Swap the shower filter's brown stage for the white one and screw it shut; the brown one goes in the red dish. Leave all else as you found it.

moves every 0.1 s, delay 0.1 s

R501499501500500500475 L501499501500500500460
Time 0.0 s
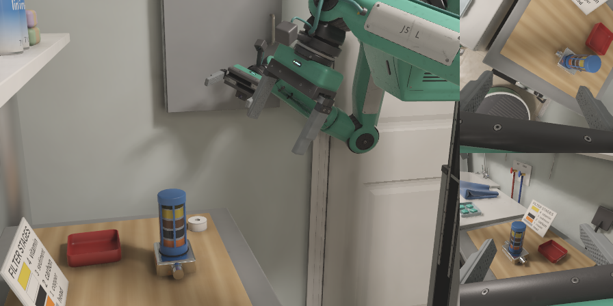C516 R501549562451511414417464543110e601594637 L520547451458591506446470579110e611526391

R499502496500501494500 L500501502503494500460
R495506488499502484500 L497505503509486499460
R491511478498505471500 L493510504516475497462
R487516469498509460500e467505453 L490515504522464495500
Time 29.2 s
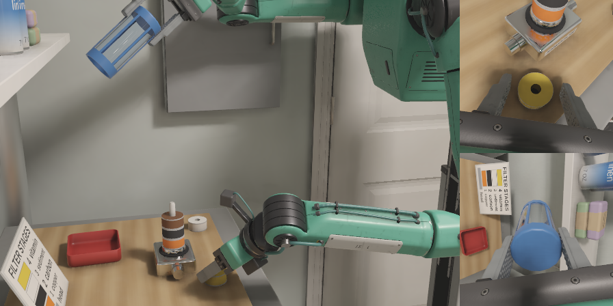C516 R464508480433564463444423469056e508497591 L494621479442567546562500579064e618594463

L483458513500504500500e469500488
L475460518500505500500
L473462520501505500500
L475463519501505501500
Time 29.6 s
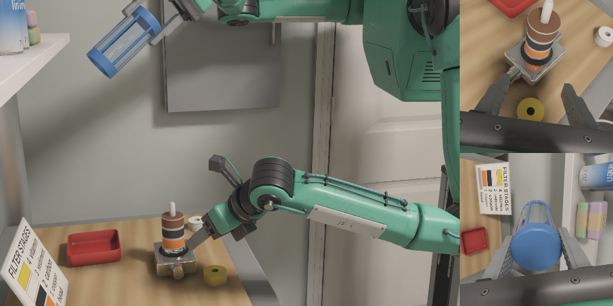C516 R464508480433564463444423469056e508497591 L488605484444567549566500575068e608594459

L482471516500504501500
L488479511500503500500
L494489506
hold
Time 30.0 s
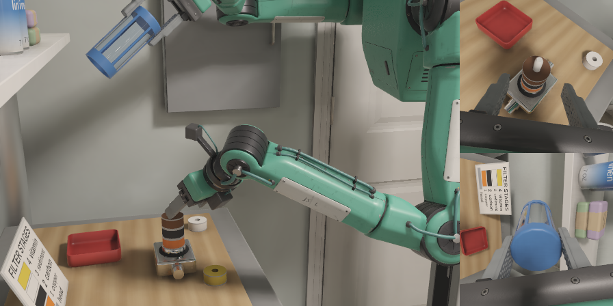C516 R464508480433564463444423469056e508497591 L479593490447567552570500571068e594593459

hold
hold
L496506507
L491513512499500501500
L488516515
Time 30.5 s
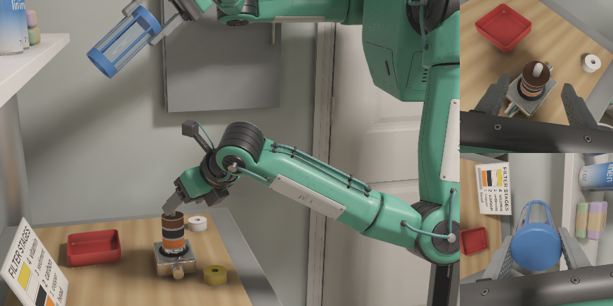C516 R464508480433564463444423469056e508497591 L478593491448567553570499571068e592593459

L488515514
L490513512
L493510509
L497505506
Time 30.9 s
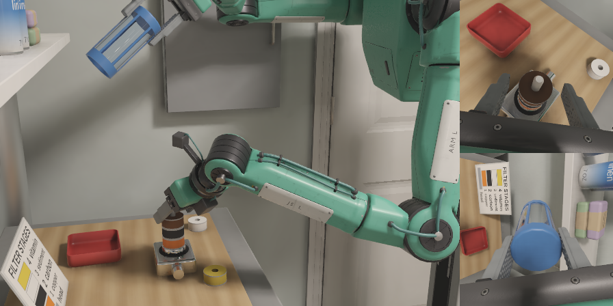C516 R464508480433564463444423469056e508497591 L472600496447567552570500571068e590594464

hold
hold
L501498500500500500472
hold
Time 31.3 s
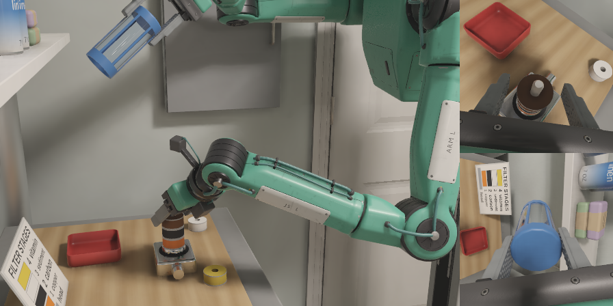C516 R464508480433564463444423469056e508497591 L471601498447567552570500571068e589594465

hold
hold
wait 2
L501490501500500501496
L501479502
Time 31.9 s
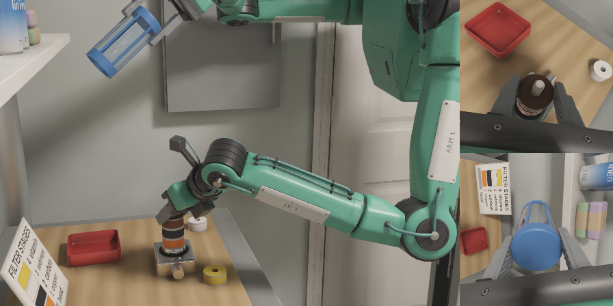C516 R464508480433564463444423469056e508497591 L471601497447567552570500571044e589594465

L501471501
L500466501
L499465502
L495468503e478493495
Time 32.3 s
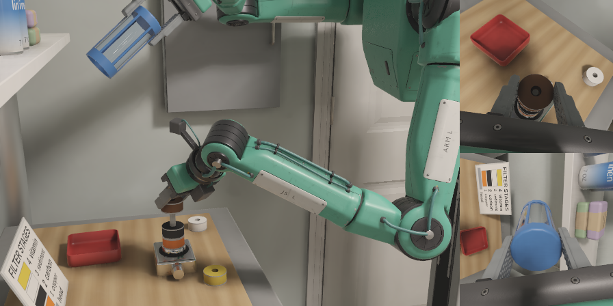C516 R464508480433564463444423469056e508497591 L471591497447566552570501571044e585593464

L483485506500502500500
L469504509500503500500
L459517512500503500500
L457522513500503500500
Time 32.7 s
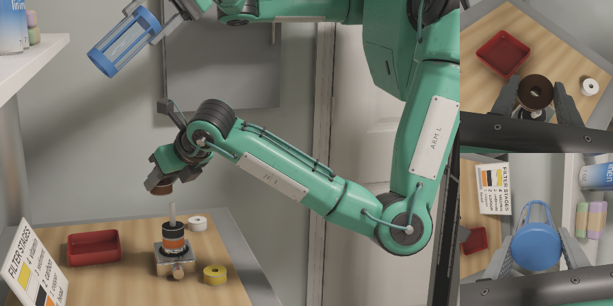C516 R464508480433564463444423469056e508497591 L464584499448567554572500569044e575590464

L457523513500503500500
L457524513499503501500
L457524512499503501500
L458524513500503500500
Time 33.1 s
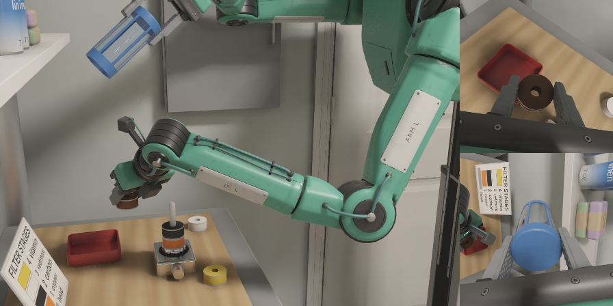C516 R464508480433564463444423469056e508497591 L445594504451567556575500566044e561586468

L459524512500503500500
L463525512500503501500
L477524507
L491520504
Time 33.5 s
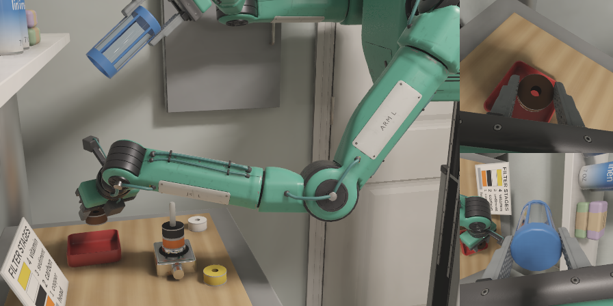C516 R464508480433564463444423469056e508497591 L427605509454567559579500562044e546578474

L499512502
hold
hold
hold
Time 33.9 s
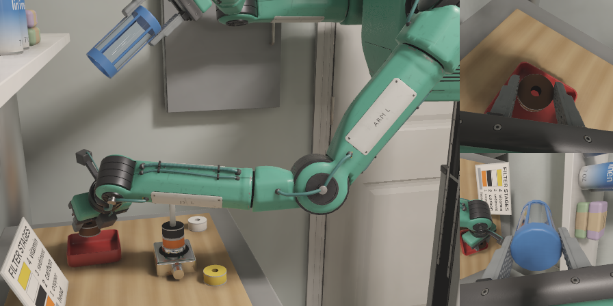C516 R464508480433564463444423469056e508497590 L425611510453566559579501562044e544576476

L501508503
L501516506500500499500
L501521505
L501521503
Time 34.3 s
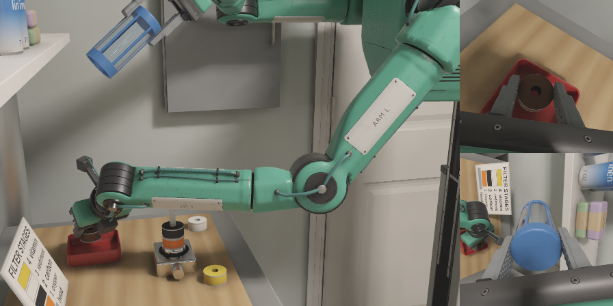C516 R464508480433564463444423469056e508497591 L424615511454567559579500562044e544576477

L502517501
L502512501500499500510
L501505501500499500509
L501501501
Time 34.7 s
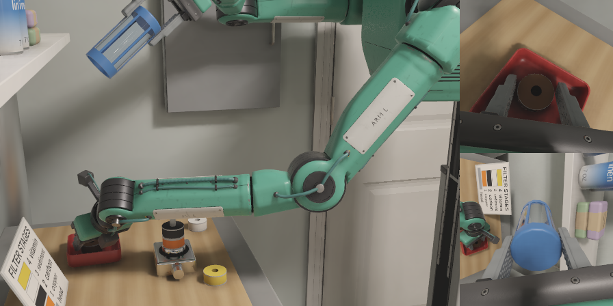C516 R464508480433564463444423469056e508497590 L424623511454567558578499562054e543576478

hold
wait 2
L503488499
L504476498499501501515
L508463499e504502489
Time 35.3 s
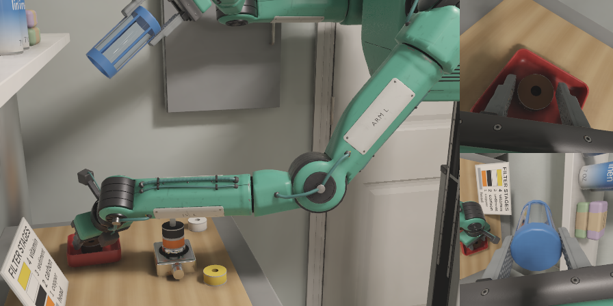C516 R464508480433564463444423469056e508497590 L425620511454567558578500563055e544576478

L514455502500502500500
L523452507500504500500
L531458513500505500500
L541474518500505500500
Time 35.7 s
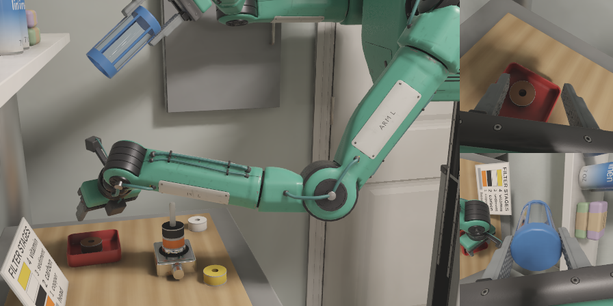C516 R464508480433564463444423469056e508497590 L432602512456567560581501559068e548579474

L548488521500505499500
L552496522500505499500
L552499522500505500500
L553501523501505500500
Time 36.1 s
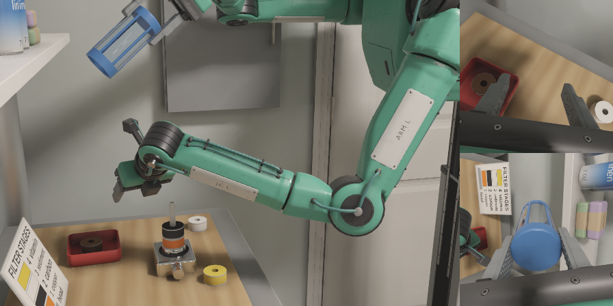C516 R464508480433564463444423469056e508497591 L451597520460567562584500554068e560586473

L552502523501505500500e535514499
L551509522500505499500
L548518520500506499500
L541528517500506500500
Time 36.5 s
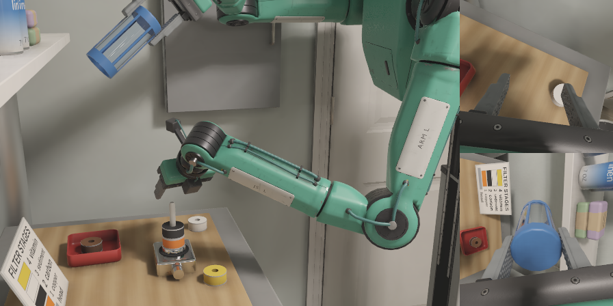C516 R464508480433564463444423469056e508497590 L472600529464567565588500548068e576593473

L533535514500505500500
L523532510500504500500
L514524506500503500500
L506512503
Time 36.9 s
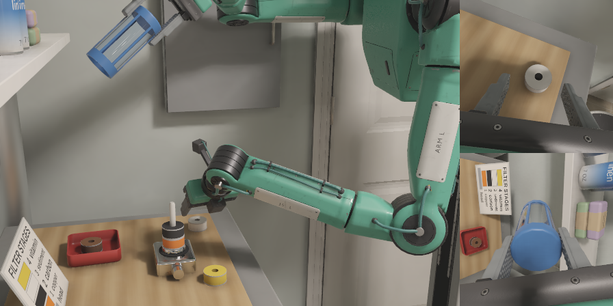C516 R464508480433564463444423469056e508497590 L484613534469567567591500542068e590596474

L502504501
hold
hold
L498505508
L495512514
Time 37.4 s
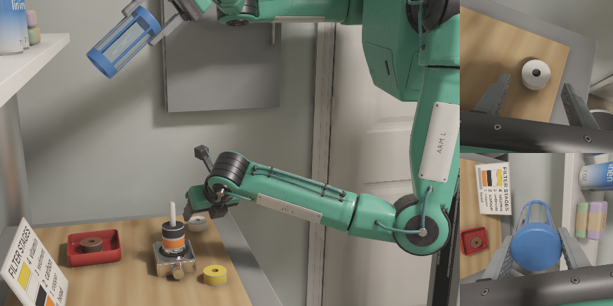C516 R464508480433564463444423469056e508497590 L485615534469567567591500542068e591596474

L494515517500501500500
L495514516
L495512514500500500500
L496509512
